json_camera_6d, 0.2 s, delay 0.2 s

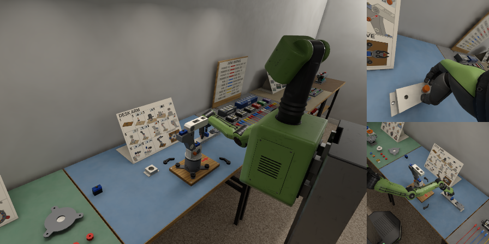R 125 90 1516, -6 88 46, -1 -47 88, 32, tips 15 23 124, 23 69 126, 6 70 125, -10 40 66. Base. Camera 826, 6 -88 -46
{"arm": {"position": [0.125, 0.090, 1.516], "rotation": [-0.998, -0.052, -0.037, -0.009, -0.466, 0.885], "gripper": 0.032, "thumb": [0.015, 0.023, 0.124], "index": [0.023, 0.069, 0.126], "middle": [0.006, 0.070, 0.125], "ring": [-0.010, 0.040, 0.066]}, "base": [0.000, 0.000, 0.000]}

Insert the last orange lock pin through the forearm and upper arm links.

{"arm": {"position": [0.125, 0.090, 1.516], "rotation": [-0.998, -0.051, -0.035, -0.008, -0.466, 0.885], "gripper": 0.017, "thumb": [0.015, 0.030, 0.124], "index": [0.023, 0.060, 0.125], "middle": [0.006, 0.063, 0.125], "ring": [-0.010, 0.040, 0.066]}, "base": [0.000, 0.000, 0.000]}
